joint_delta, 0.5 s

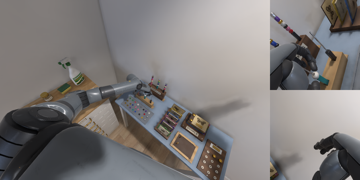R joints 53 144 -56 111 -44 53 167, 422 -436 1374, 0 0 -100, 100 0 0, 96, tips 17 -13 122, 29 106 123, 6 107 125, -18 107 121. L joints 30 39 -49 87 64 -46 -26, 576 116 892, 1 0 -100, -50 87 0, 11, tips 17 -27 107, 25 -64 109, 6 -44 67, -13 -42 60. Torso joints 825. Base. Head 22 53. Camera 119 28 1572, 56 23 -80, 37 -93 0

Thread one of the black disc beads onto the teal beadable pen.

R502502499501501500499500 L488532522580451469600501t501500500i500499500m500501507r500502506 B500500500
